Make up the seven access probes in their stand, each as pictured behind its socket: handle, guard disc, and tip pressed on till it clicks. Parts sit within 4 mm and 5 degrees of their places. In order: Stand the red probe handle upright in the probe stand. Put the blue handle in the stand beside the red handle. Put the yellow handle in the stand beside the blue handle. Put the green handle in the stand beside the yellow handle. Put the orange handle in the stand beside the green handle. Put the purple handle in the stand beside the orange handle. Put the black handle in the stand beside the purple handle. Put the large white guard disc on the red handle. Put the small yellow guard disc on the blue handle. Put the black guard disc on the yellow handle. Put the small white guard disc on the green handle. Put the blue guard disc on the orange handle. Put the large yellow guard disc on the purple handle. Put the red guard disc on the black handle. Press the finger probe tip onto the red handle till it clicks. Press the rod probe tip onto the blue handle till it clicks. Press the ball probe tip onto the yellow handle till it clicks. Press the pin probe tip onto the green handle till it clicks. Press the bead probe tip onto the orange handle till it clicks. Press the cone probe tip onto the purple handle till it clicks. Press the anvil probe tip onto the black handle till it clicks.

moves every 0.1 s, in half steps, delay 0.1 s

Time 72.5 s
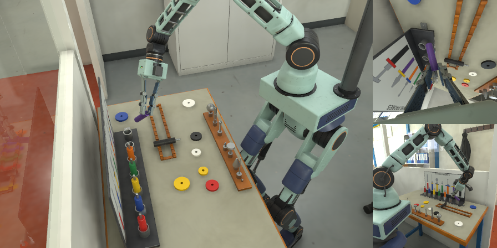C542 R454700498482575437581548534020e525584519

R480492475477524480500
R480494475476522478500
R479494473476520478500
R479496473476520476500
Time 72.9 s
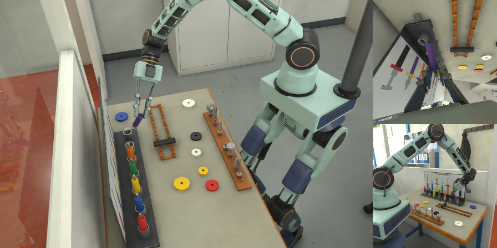C542 R450698493482566427592538511020e521589520

R479496473476520476500
R478496471476518476500
R478496471474518477500
R479498473476516478500
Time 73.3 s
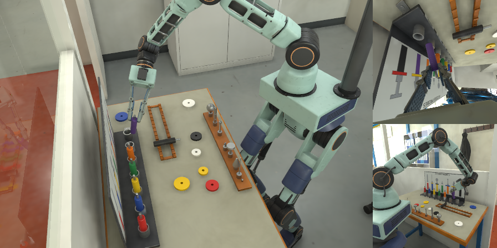C542 R445697486482555419598520492020e517596522

R480500475479512479500
R482502476482510483500
R485504478485506486500
R486506483491504492500
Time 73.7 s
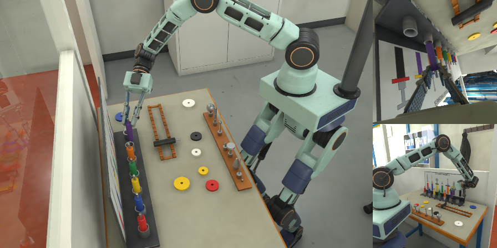C542 R441698481482545412598504482020e513603524

R489508487496502495500
R495506491
hold
hold
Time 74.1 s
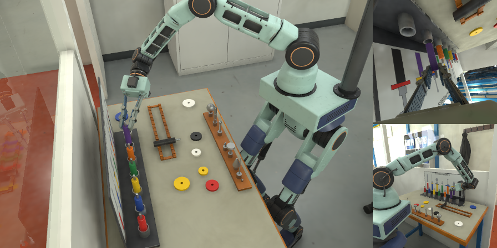C542 R439699478483543411598500481020e511607524

hold
R500508500
R500516500
R500526500
R500532500
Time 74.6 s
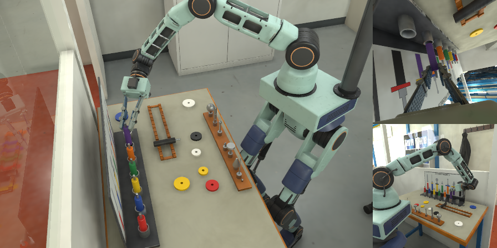C542 R439700478483543411598500481020e511608524

R500536500
R500532500
R500522500
R501510502
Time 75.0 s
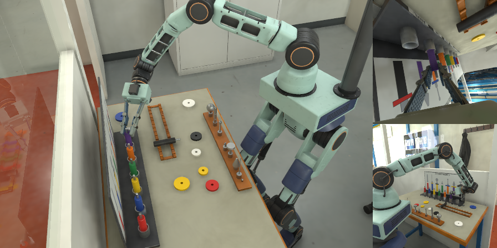C542 R439708478483543411598500481020e509614525

R500504500
R500502500
hold
hold
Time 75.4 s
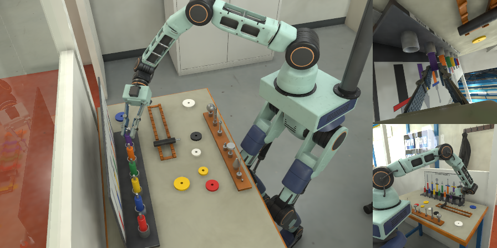C542 R439709478483543411598500481020e509615525

R500500500500500500510
hold
hold
hold
R500498506
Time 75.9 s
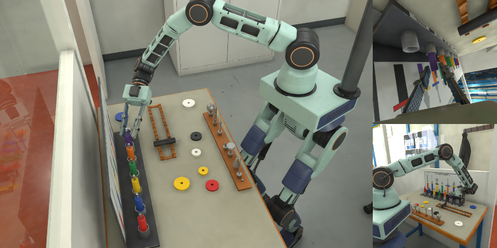C542 R439709478483543411598500481030e509615525

R504492518
R506488525501498502500
R510486526503496503500
R513488521507490508500
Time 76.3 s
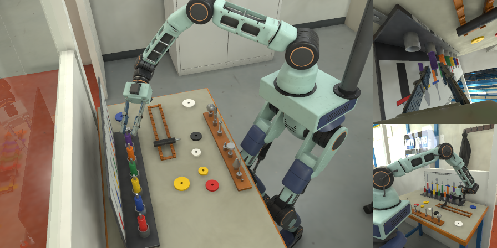C542 R440708482483543411598501481030e509614526

R515492514513484515500
R518496509516478518500
R521498506519476519500
R521498506519476521500
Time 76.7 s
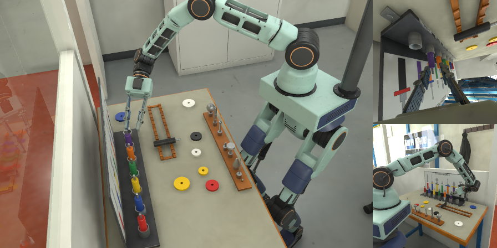C542 R443706485488549414599511493030e511610525

R522498503519476521500
R520498502519476521500
R520502502521476521500
R522500503521474521500
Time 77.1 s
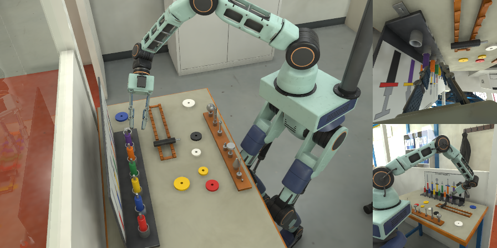C542 R447705486494560420596526513030e513604522

R521500502519476519500
R521502502519476521500e514468470
R523502499519476521500
R523502501521476519500
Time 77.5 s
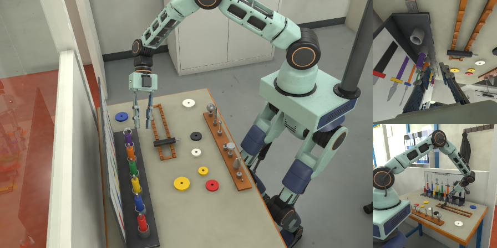C542 R452706486497571430586537534030e515596516

R521502502521476519500
R521504500519476521500
R523504499519476521500
R523504499521476521500
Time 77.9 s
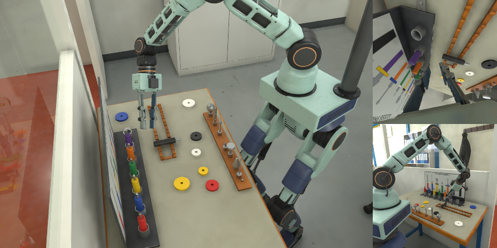C542 R457706486497580441572543555030e520589511

R523504499521476521500
R523504501519476521500
R523504501519476519500
R523504499521476519500
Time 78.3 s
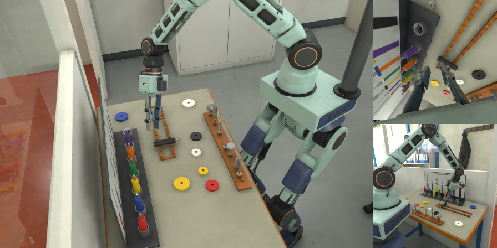C542 R462707486493588453553543573030e525582507

R524506497521474521500
R525506498521476521500
R523506501519476521500
R523508501519476521500
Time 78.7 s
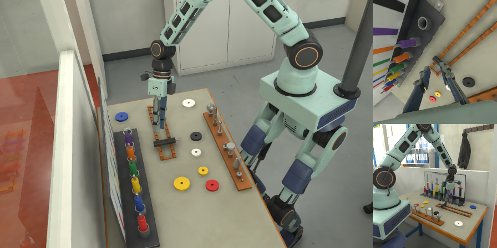C542 R467708486487593465532537587030e531576503

R525508498521476521500
R523508499521476519500
R523510499519476519500
R523510501519476521500
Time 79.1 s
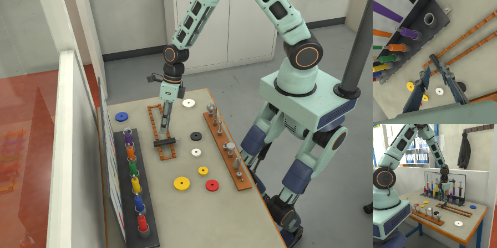C542 R472710486478595476510526596030e537571502

R523510499519476521500
R521512500519478519500
R519514500518480517500
R516512499515482514500
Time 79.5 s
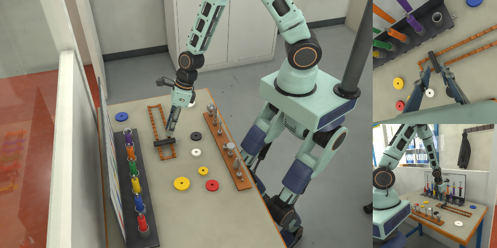C542 R477712486466593485490512599030e539570507

R515512500512486511500
R511512501507490510500
R508514499504494505500
R504510499503496501500
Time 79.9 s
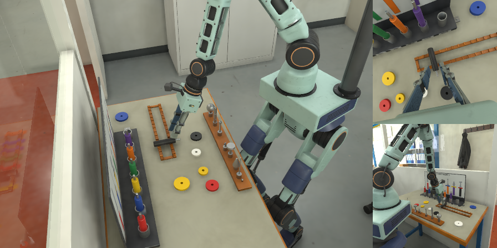C542 R480715486460591490479501598030e538571513

hold
R500502500500500500500
hold
hold
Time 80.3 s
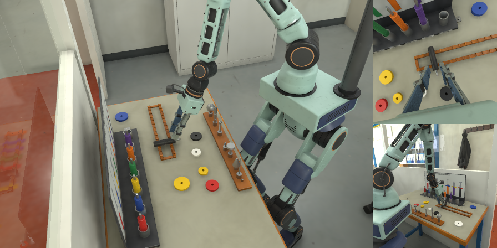C542 R480716485458590491477499597030e536573514

R500510500
R500520500
R501530502
R501532502
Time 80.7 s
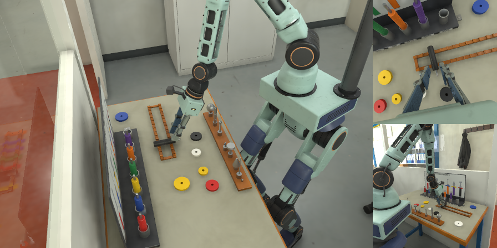C542 R480718485458590490477499597030e534574515

R500526500498500501500
R499516498
hold
hold
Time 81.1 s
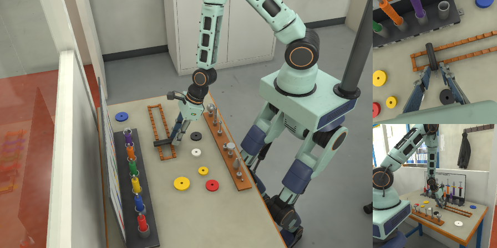C542 R480724485458590490477500597030e529580518

hold
R500500500500500500469
hold
hold
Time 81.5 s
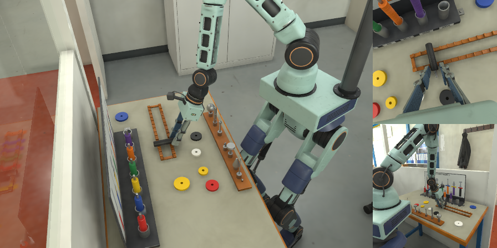C542 R480724485458590490477500597026e529580518

hold
hold
hold
hold
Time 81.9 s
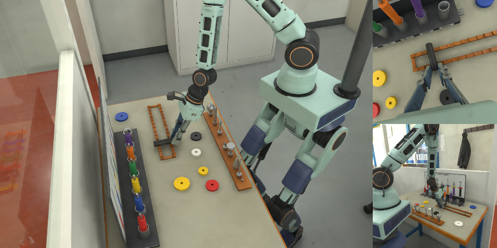C542 R480724485458590490477500597020e529580518

hold
R500486500
R498474501497504497500
R494468502491510492500
R489470504486516488500
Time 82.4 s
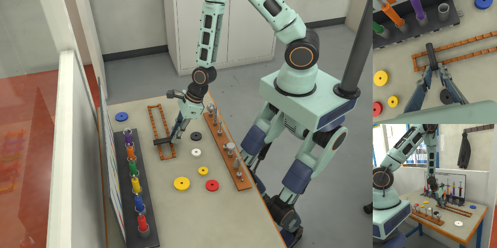C542 R480722485459590489478501597020e532577517

R485472505483522485500
R484474503480524483500
R480474502478526484500
R478476503478526482500
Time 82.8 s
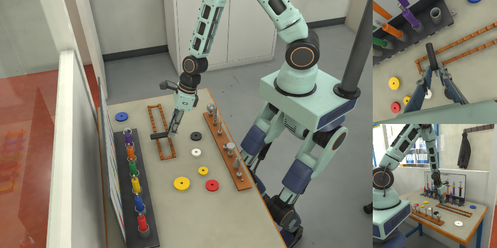C542 R477716486467593483493515599020e537572514

R478476505478526482500
R478480505478526482500
R478482505478526482500
R477482505478526482500
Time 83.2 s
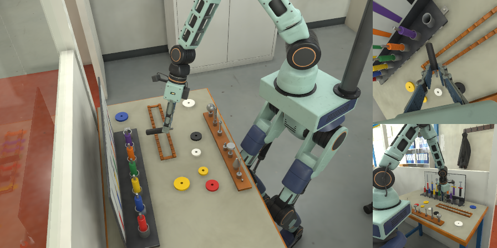C542 R473710487475593473515532594020e537571510

R477482505480524483500e487512500
R477482507478524484500e484514503
R477484505478526482500e482516510
R475484506478526482500
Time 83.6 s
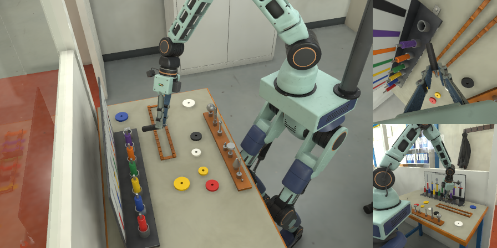C542 R468707488481591463535542584020e534574510

R475484506478526482500
R475484506478526484500
R477486505478526484500
R477488505478526482500
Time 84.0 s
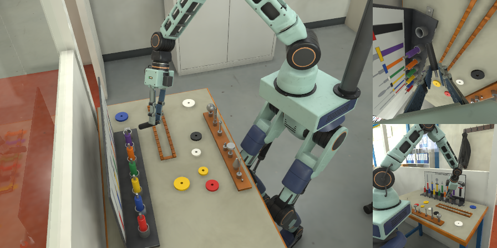C542 R462703490485585450559549565020e530578513

R475488506478526482500
R475486506478524484500
R477488507478524484500
R477488505478526482500
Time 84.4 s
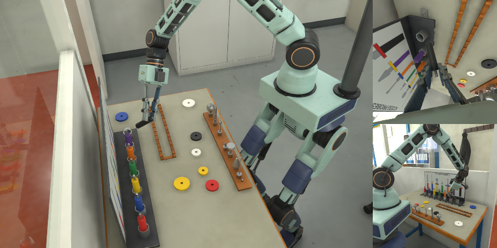C542 R457700491485578439576549543020e526583518

R475490506478526482500
R475490506479526481500
R475490506478526482500
R475490506478526482500
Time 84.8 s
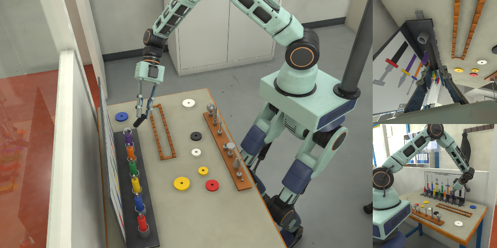C542 R453698492483570431587544523020e523588522

R475492506478526482500
R474492504478526482500
R474494504478526484500
R474494504480526483500
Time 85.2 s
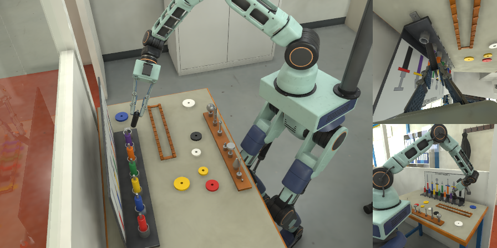C542 R446696494477559423595531495020e521593527

R475496506479526481500
R475498506478526482500
R477500505480524483500
R478504505483522485500
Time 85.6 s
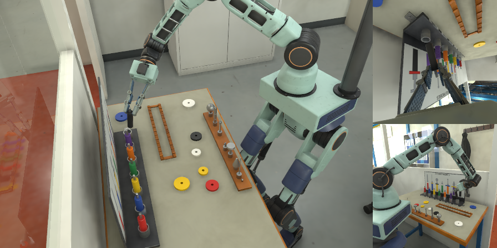C542 R441695495469550419595515473020e519597530

R480506502484518488500
R484512501487514492500
R490516501494510494500
R494516502496506495500
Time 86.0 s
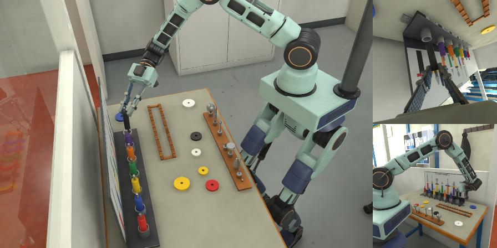C542 R437697496462543418591502459020e518601533

hold
hold
hold
R500500500
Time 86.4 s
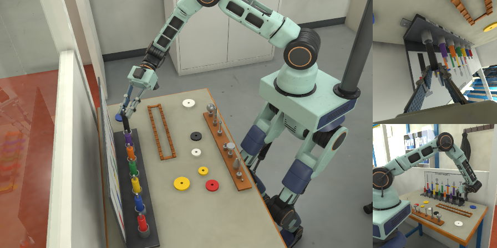C542 R436699496461542418590500457020e517603534

R500502500
R498506501
R498514501502500499500
R498524501
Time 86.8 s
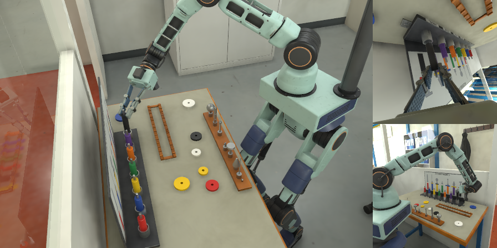C542 R436699496461542418590500457020e517603534

R499532498
R500536500
R500532500
R500520500
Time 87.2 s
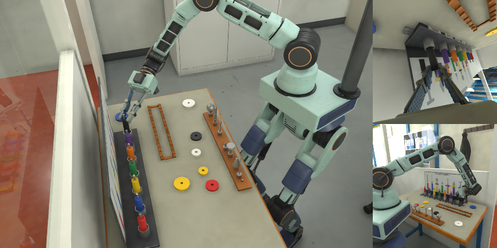C542 R435706496461543418590500457020e515608534

R500512500
hold
hold
hold
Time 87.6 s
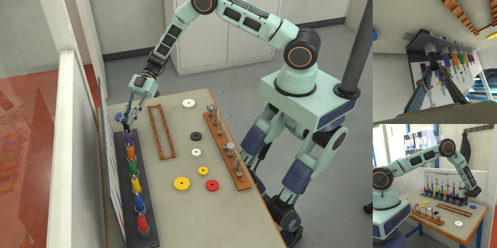C542 R435709496461543419590500457020e514610535

R500500500500500500540
R500500500500500500540
R500500500500500500540
R500500500500500500533
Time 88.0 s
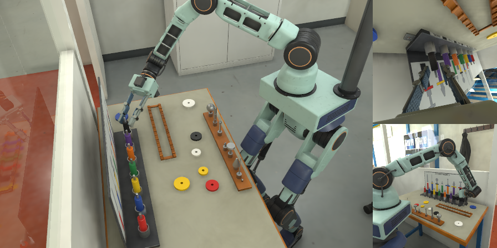C542 R435709496461543419590500457040e514610535

hold
hold
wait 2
R502498506
R507492517
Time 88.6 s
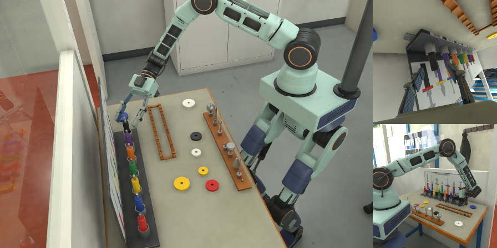C542 R435709496461543419590500457067e514610535

R515488527501498502500
R520486531501494504500
R523490533504488507500
R522496531508480512500
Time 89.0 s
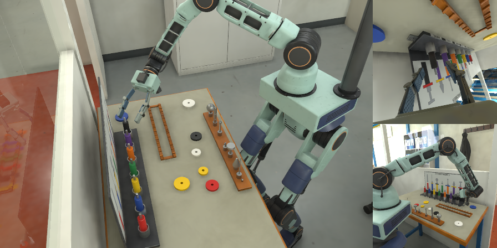C542 R438707500461543418591501458067e516608537

R521498527512472517500
R520500523512470519500
R522500522510470520500
R522502524510468520500
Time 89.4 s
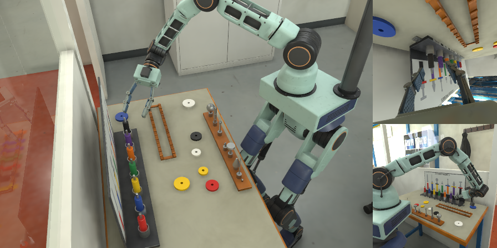C542 R443706507472546416596515476067e516609539

R520502523512470517500
R522502522512470519500
R521502521512470519500
R522502522512470519500
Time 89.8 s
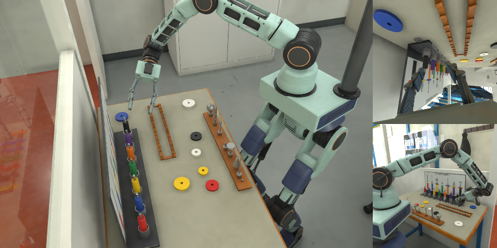C542 R448706512485550415595530501067e516612540

R521502521512470519500
R521502521512470519500
R521502521512470519500
R523504520512468517500
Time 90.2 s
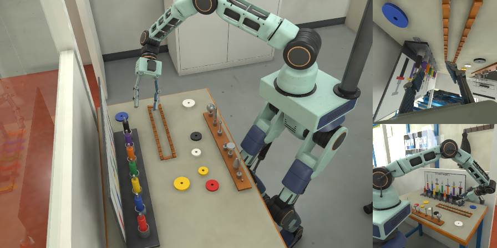C542 R453707517496557418587542525067e515612540

R523504520512470517500
R523504520512470519500
R523502520512470519500
R523504520512468519500
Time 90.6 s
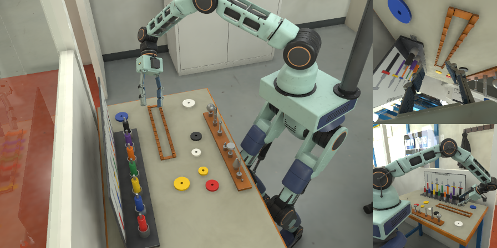C542 R458707521506565424572550548067e516611539

R523504520512468519500
R523504520512470519500
R523502520512470519500
R525504519514470517500
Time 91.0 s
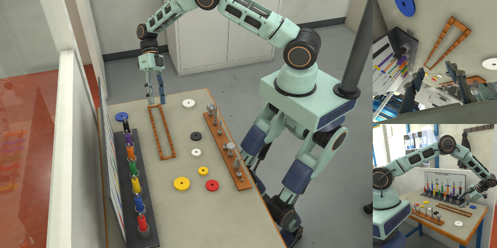C542 R463708525512573433551554567067e517606538

R524504517514470517500
R524506517512470519500
R525506519512470519500
R525504519512470519500
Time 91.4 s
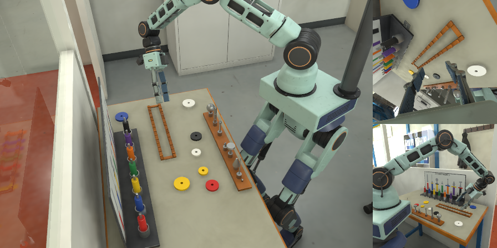C542 R468709529516581443526552581067e519600535

R524504517512470519500
R524506517514470519500e513468481
R525506519514470519500e515468481
R525506519512470519500
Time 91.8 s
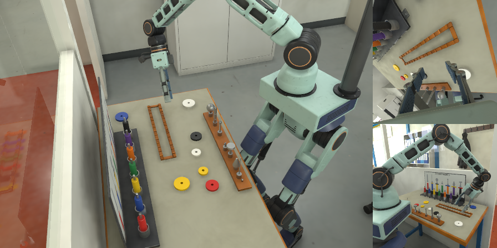C542 R474710533515588455500545589067e523593532

R527506519512470517500
R526508517514470517500
R526508517514470519500
R527508519512468519500
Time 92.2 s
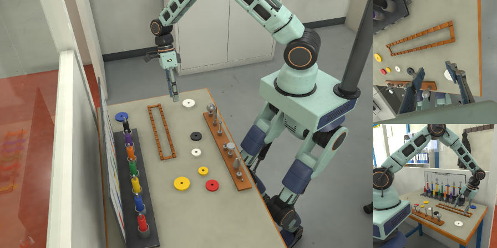C542 R479712537512593465477536590067e527586530

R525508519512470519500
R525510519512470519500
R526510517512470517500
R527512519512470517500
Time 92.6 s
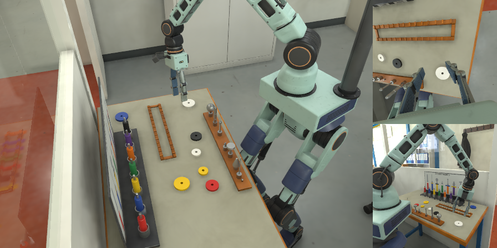C542 R485714541503598478449520583067e534580530

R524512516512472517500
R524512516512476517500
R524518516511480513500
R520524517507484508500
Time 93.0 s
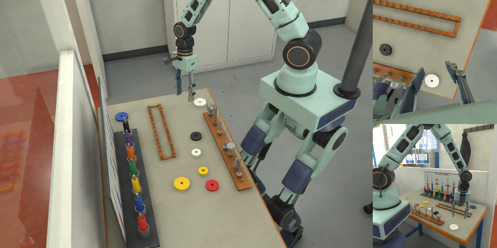C542 R490716544495599486432507573067e539575531

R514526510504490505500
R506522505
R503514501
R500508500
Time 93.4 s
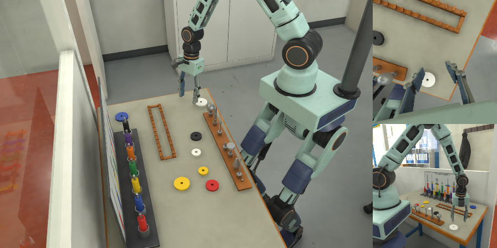C542 R494722547490599490425499566067e540577535

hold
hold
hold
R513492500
